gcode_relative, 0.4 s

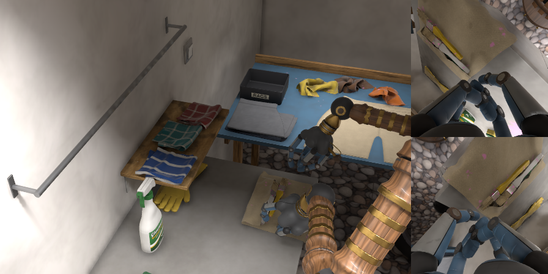R 440 -313 975, 44 24 -87, 89 -1 45, 13, tips 0 -12 175, -25 0 113, 0 20 179, 15 0 152. L 443 8 972, 43 -31 -85, -89 5 -46, 37, tips 0 10 175, -25 0 113, 0 -47 179, 15 0 152. Base. Camera 279 1205 2206, 27 -76 -59, -95 -32 -1

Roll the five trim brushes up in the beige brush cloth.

T1 G91 G1 X0.0 Y0.0 Z0.0 A0.0 B0.0 C0.0 S13.0
T2 G91 G1 X1.9 Y-0.4 Z-0.2 A0.7 B-0.4 C-1.6 S37.2
